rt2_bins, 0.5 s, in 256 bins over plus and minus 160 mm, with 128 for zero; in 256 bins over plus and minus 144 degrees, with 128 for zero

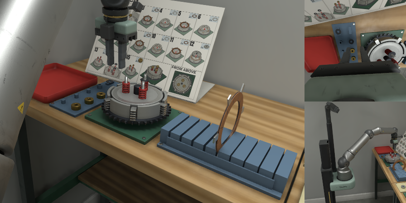R 654 298 101, 6 0 -100, 0 -100 0, 30. Camera 23 -224 372, 77 48 -43, 55 -83 7

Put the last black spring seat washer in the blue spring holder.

0 110 56 151 128 125 128 185
